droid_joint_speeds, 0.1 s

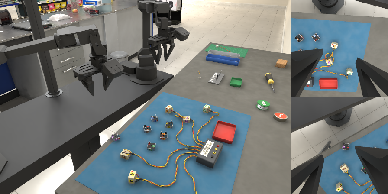R joints 58 21 61 5 99 65, 284 -70 206, -8 4 -100, 11 99 3, 50. L joints 41 -1 85 -2 95 39, 335 237 236, 4 0 -100, 4 100 0, 52. Camera 824 -478 575, -54 66 -52, 78 63 0

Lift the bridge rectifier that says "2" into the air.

[-0.51, 0.42, -0.51, 0.82, 0.41, 0.00, 0.24, 0.36, 0.32, -0.10, -0.07, -0.28, 0.17, 0.21]
